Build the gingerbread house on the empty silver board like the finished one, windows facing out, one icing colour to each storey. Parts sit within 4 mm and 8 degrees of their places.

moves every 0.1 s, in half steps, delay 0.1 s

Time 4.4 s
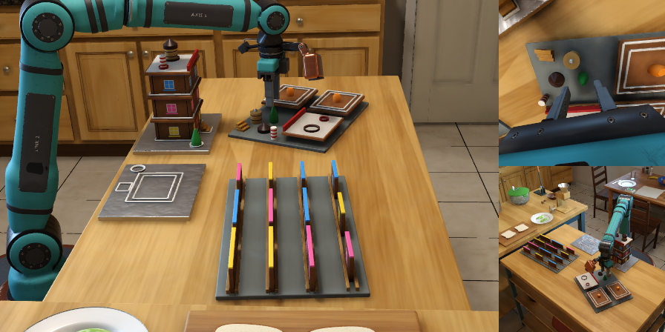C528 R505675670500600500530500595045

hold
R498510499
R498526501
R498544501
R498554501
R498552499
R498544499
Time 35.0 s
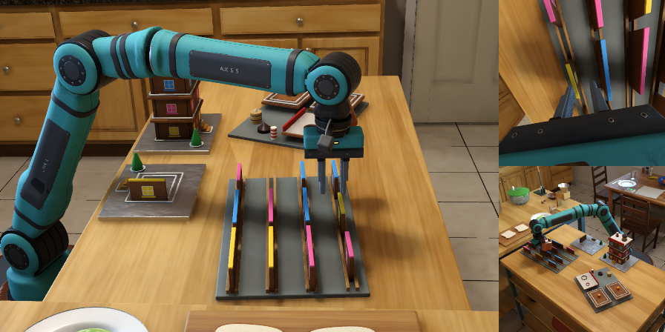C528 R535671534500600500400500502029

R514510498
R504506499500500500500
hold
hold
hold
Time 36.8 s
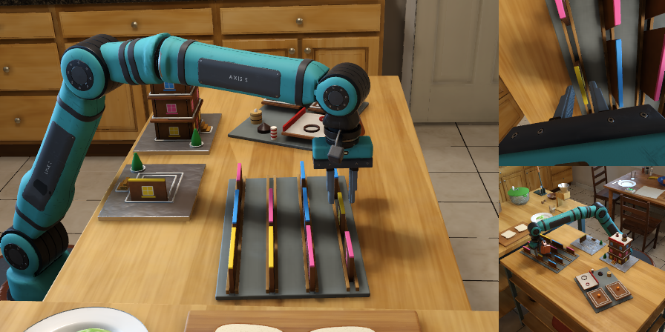C528 R537678534500600500400500502029

R499524502
hold
hold
hold
R498498501
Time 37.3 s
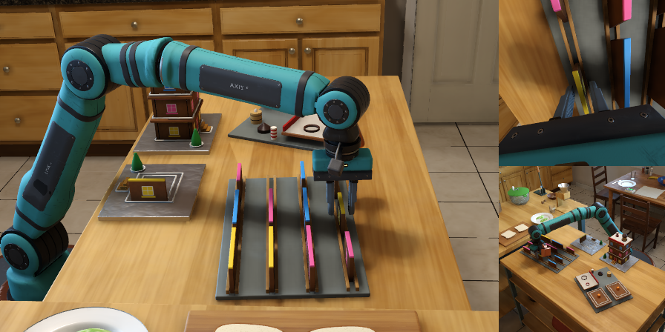C528 R537682534500600500400500502029

hold
hold
hold
R499498502500500500479
hold
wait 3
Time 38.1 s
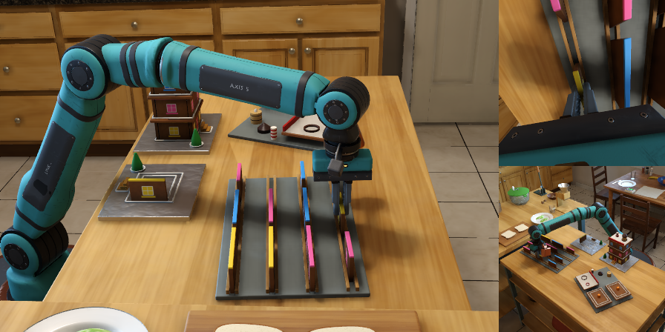C528 R537682534500600500400500502008

hold
R498482501
R496464501
R488432508500504500500
R474408516500508500500
R446396535500520500500
R416396555500534500500
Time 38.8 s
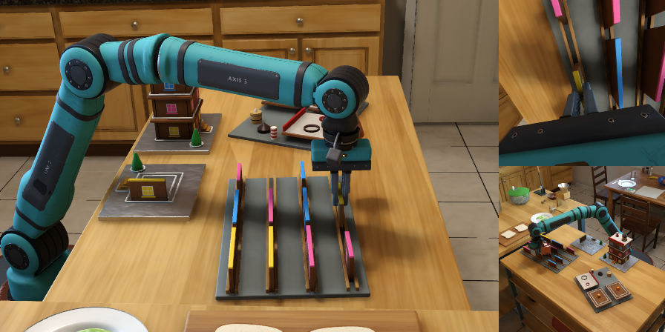C528 R535673535500600500400500504008

R387414574499552498500
R363432587500566500500
R351456595500576500500
R345474597500580500500
R344490599500580500500
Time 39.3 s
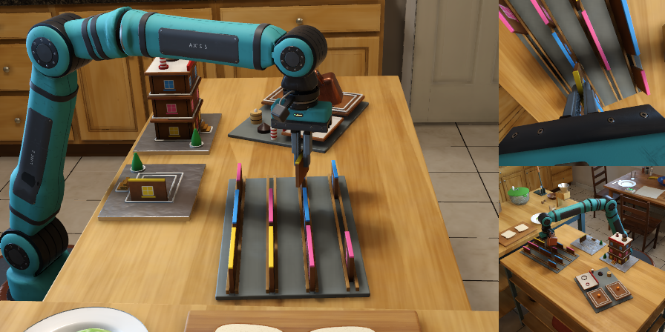C528 R512659549500600500408500540008

R342498600500580500500
R343506602500580500500
R342510600500580500500
R342516600500580500500
R344520599500582500500
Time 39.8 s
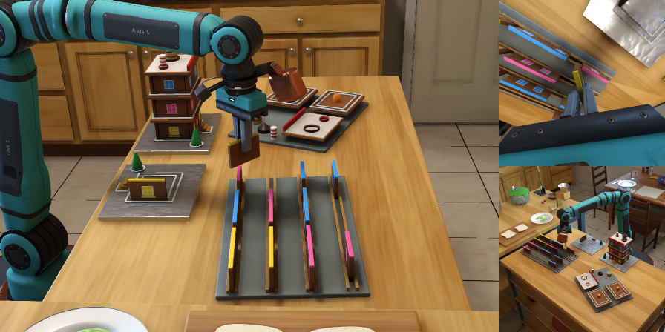C528 R483659567500600499441501581008

R344524599502582499500
R346528599502580499500
R351536593502572499500
R360544588500562500500
R379552576501546502500
